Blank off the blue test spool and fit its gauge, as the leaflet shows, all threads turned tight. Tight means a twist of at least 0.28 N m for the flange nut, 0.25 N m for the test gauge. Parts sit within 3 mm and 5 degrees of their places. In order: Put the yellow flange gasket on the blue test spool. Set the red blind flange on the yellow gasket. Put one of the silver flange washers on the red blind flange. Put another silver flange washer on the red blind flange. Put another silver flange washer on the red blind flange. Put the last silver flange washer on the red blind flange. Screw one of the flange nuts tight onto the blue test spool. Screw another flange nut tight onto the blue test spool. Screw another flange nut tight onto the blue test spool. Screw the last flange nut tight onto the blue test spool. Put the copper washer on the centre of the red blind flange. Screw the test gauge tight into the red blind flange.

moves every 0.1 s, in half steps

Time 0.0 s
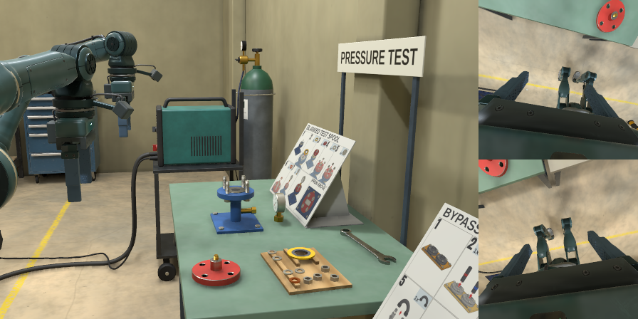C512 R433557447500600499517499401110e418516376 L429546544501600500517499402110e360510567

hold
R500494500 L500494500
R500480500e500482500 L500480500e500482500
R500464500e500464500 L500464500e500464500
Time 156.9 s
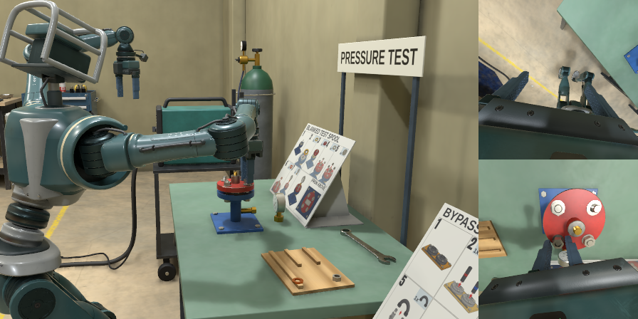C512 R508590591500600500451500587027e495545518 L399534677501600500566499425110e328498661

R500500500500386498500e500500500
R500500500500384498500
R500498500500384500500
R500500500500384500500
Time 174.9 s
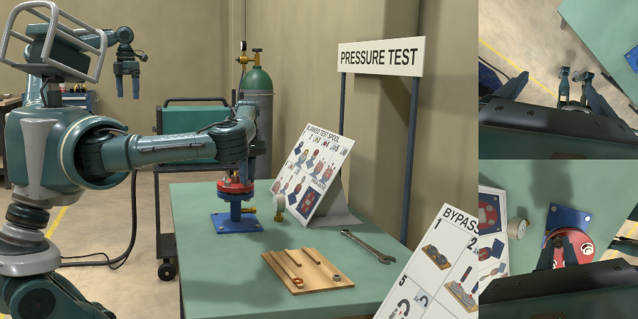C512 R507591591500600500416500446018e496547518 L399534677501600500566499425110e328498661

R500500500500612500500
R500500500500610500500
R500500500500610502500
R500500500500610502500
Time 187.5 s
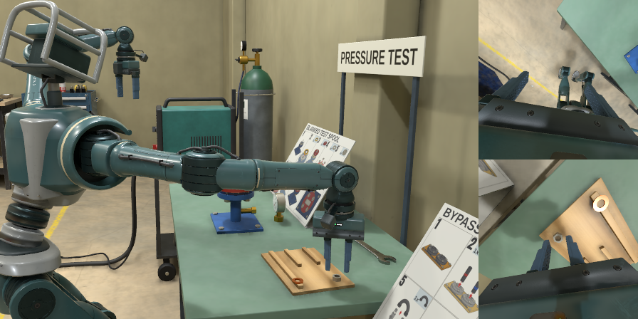C512 R557619497500600500403500524030e484557482 L399534677501600500566499425110e328498661

R500524500
R500518500
R500512502
R500508502
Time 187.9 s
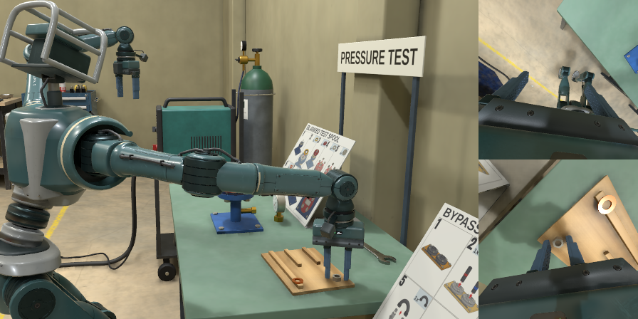C512 R557623497501600500403501524030e484558482 L399534677501600500566499425110e328498661

hold
hold
R500500500500500500479
hold
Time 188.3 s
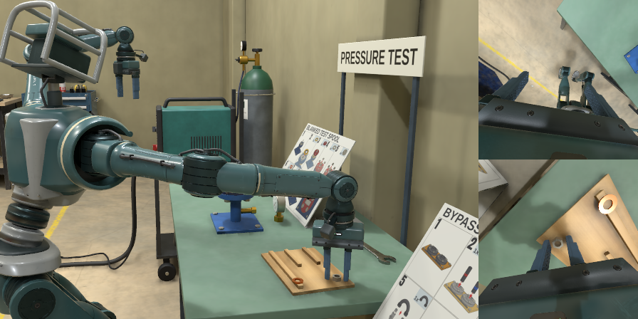C512 R557623497501600500403501524028e484558483 L399534677501600500566499425110e328498661

hold
hold
hold
hold
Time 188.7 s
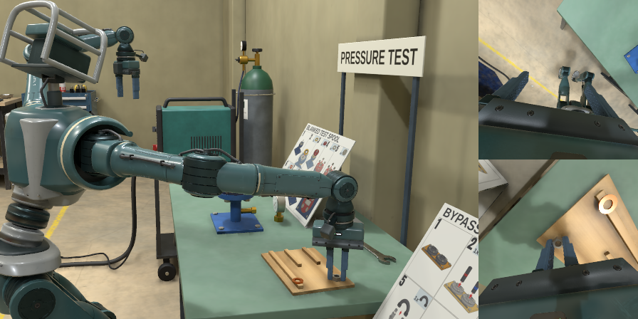C512 R557623497501600500403501524018e484558483 L399534677501600500566499425110e328498661

R500480502
R493458509500496500500
R476446537500478500500
R456446567500456500500
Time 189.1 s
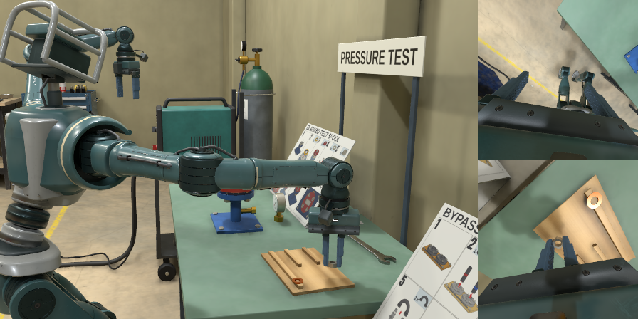C512 R554615503501600500401501514018e483556480 L399534677501600500566499425110e328498661

R439448594500434500500
R430452605498418502500
R427454612498412502500e502488504
R427456614500410502500e506484515
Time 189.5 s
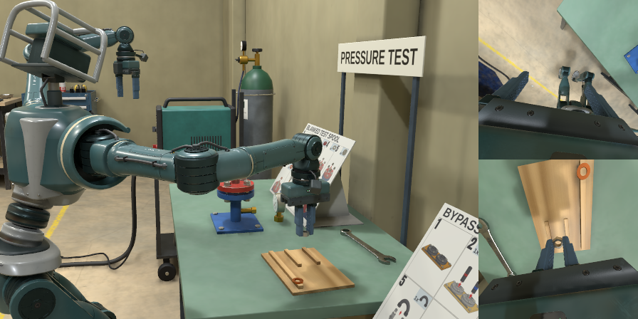C512 R540605525501600499410500457018e481554478 L399533677501600500566499425110e328498661

R425456614502410500500
R425456614500410500500
R425456612500410502500
R425456614500410502500
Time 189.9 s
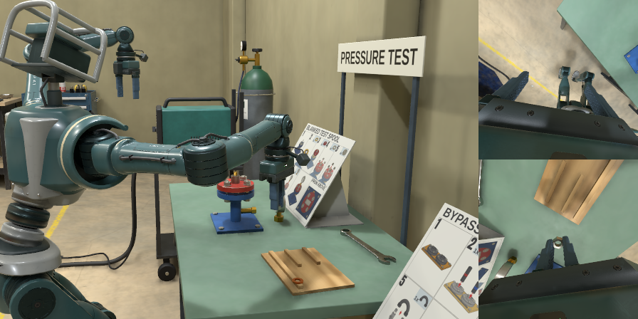C512 R524595549500600500455500411018e485552484 L399534677501600500566499425110e328498661

R427456614500410502500e529476560
R427456612500412500500
R427456612500412500500
R425458614500410500500
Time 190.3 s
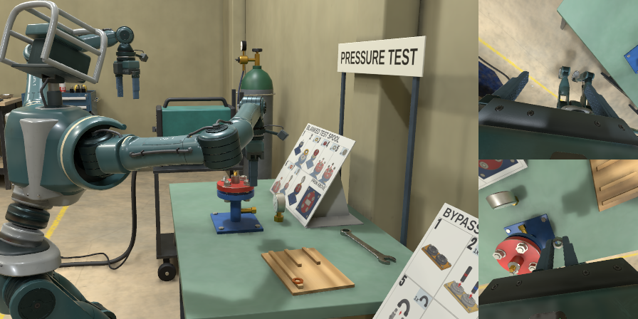C512 R509586573500600500519500402018e492547499 L399533677501600500566499425110e328498661

R427462612500412500500
R427470610500412500500
R429484607502410500500e507478597
R437498595502414500500
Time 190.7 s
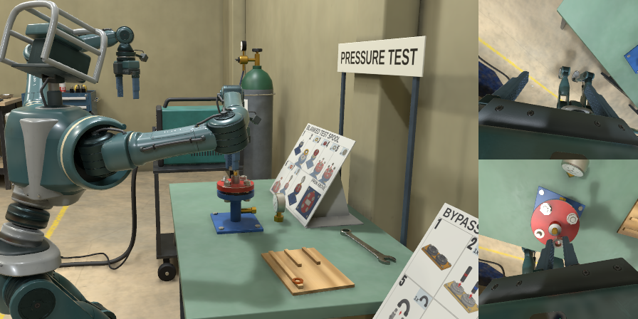C512 R495581596500600500575500433018e495542520 L399534677501600500566499425110e328498661

R456514565500430500500
R476528537500448500500
R492522515502472500500
R498508504
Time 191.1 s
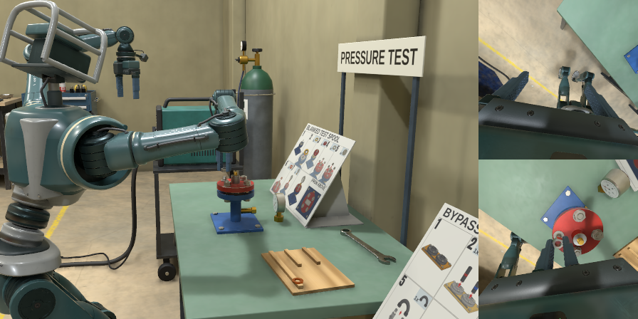C512 R490585603500600500592500460018e495543530 L399534677501600500566499425110e328498661

R500500498500500500500
hold
hold
R502506500
R502512500
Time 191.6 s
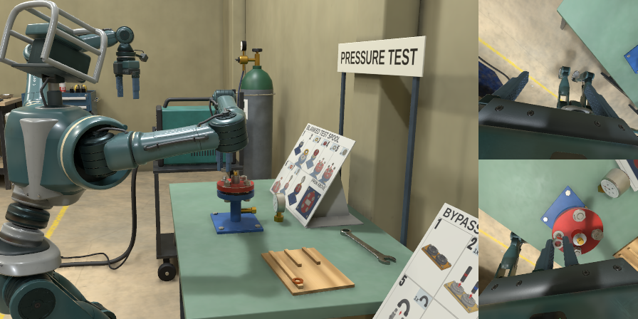C512 R490585603500600500592500460018e495543529 L399534677501600500566499425110e328498661

R502516498
R500514498
R500512500
R500510500
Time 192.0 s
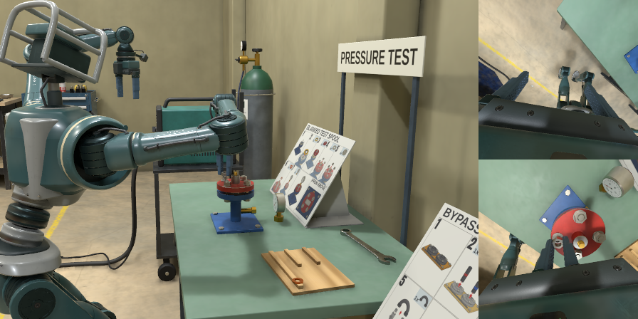C512 R490588603500600500592500460018e496545529 L399534677501600500566499425110e328498661

R500508500
R500508500
R500508500
R500508500
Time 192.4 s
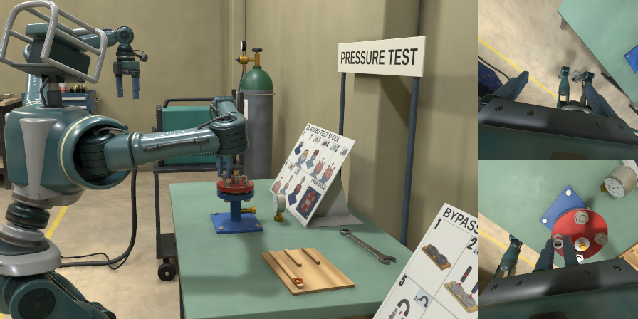C512 R490590603500600500592500460018e496545529 L399534677501600500566499425110e328498661

hold
hold
R502502498500546500500
R502502500500594500500
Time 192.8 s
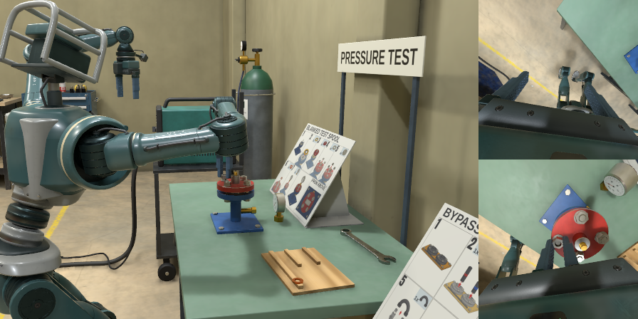C512 R490590603500600500587500450018e496545529 L399534677501600500566499425110e328498661

R502502500500616502500
R502502500500616502500e498488496
R502502498500614502500
R502502498500616502500
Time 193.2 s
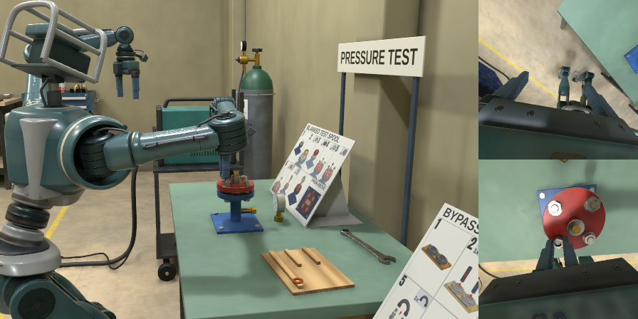C512 R490590603500600500521500402018e495543529 L399534677501600500566499425110e328498661

R502502498500616502500
R502502498500614502500
R502502498500616502500
R502502498500616502500e498488498
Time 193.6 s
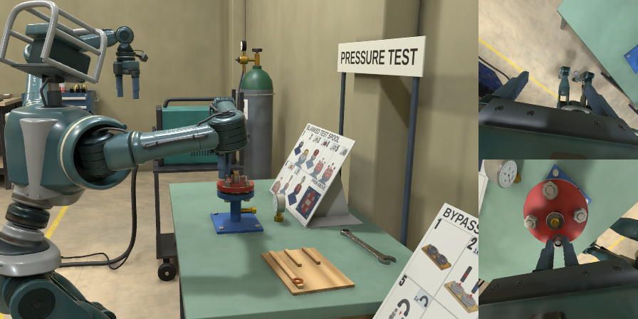C512 R490590603500600500442500418018e495543529 L399534678501600500566499425110e328498661

R502502498500616500500
R502502498500616500500
R502502498500616502500
R500502496500616502500
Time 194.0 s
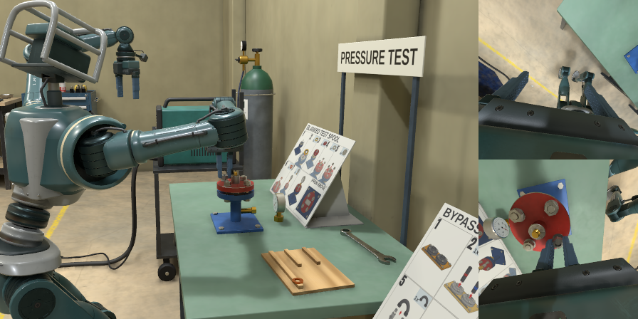C512 R490590603500600500401500488018e495541529 L399534677501600500566499425110e328498661

R500502496500616502500e498490500
R500502496500616502500
R500502498500614502500
R500502498500616502500e498490500
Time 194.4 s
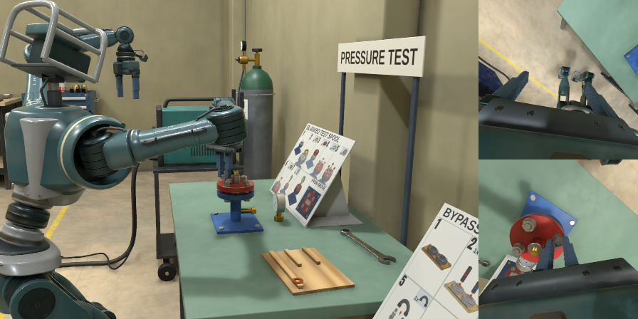C512 R490590603501600500424501565018e495539529 L399534678501600500566499425110e328498661

R500502498500614504500
R500502498500618504500
R500502498500616502500e496488498
R500502498500614502500
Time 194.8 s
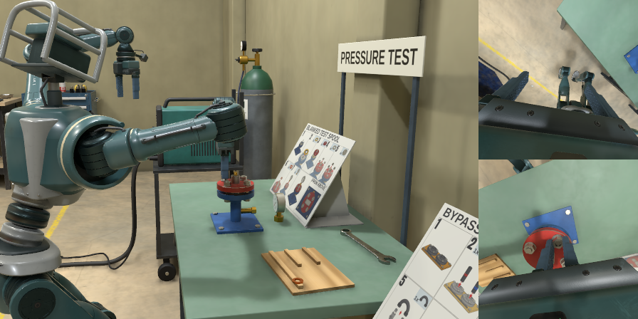C512 R490590603500600500498500600018e494537529 L399534678501600500566499425110e328498661

R500502498500614502500
R500502498500616502500
R500502498500614502500e496486498
R500502498500608502500
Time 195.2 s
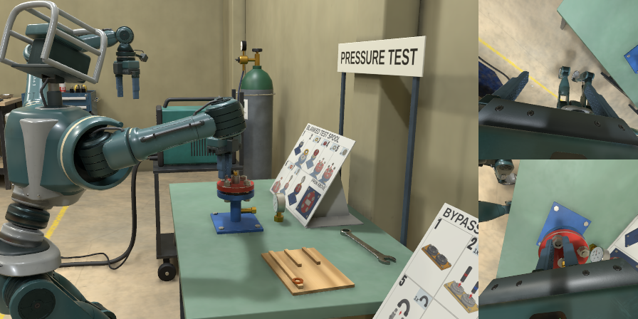C512 R490590603500600500572500569018e493534528 L399534677501600500566499425110e328498661

R500502498500568502500
R500502500500528502500
hold
hold
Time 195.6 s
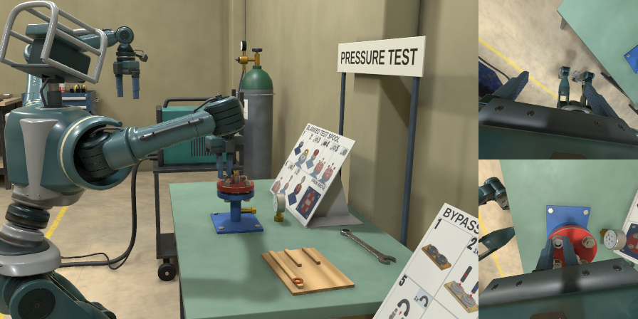C512 R490590603500600500590500544018e493533528 L399534677501600500566499425110e328498661

R500502498500500500510
R500502498500500500509
R500502500
R500500502
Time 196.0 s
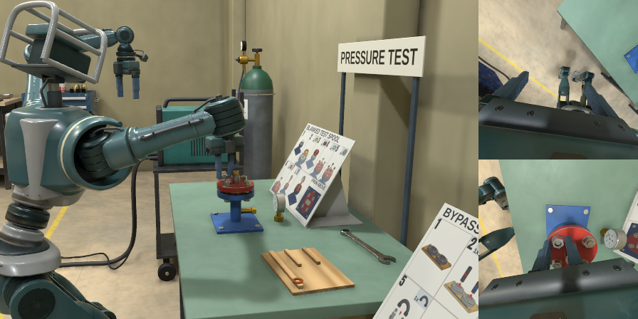C512 R490591603500600500590500544027e493533528 L399534677501600500566499425110e328498661

R500500502500492500500
R500500500500454500500
R500500500500412500500
R500500500500390500500
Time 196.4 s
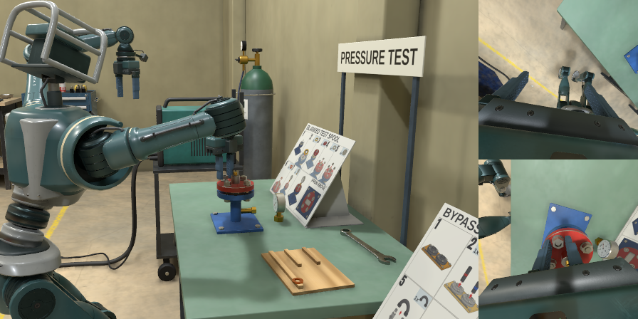C512 R490591603500600500572500570027e493535528 L399534677501600500566499425110e328498661

R500498500500384500500e502506498
R500500500500384498500
R500500500500386498500
R500502500500386500500
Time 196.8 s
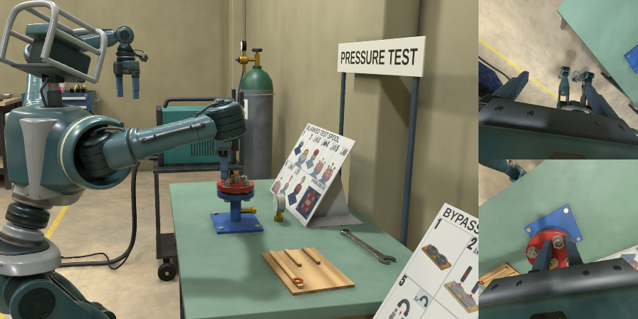C512 R490591603500600499496501600027e494537529 L399534677501600500566499425110e328498661

R500500500500386500500
R500500500500386498500
R500498500502386498500e500502496
R500500500500386500500
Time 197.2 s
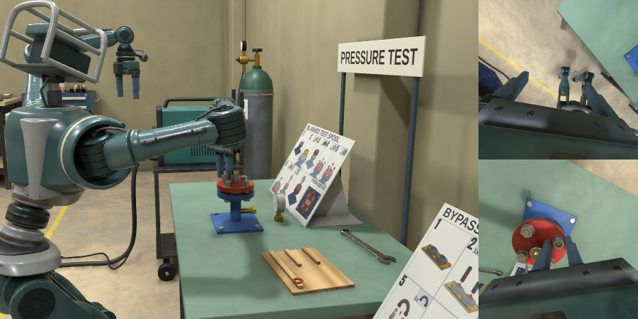C512 R490591603500600500423500564027e494539529 L399534677501600500566499425110e328498661

R500500500500386500500
R500502500500386500500
R502500500500386498500
R500500500500384498500
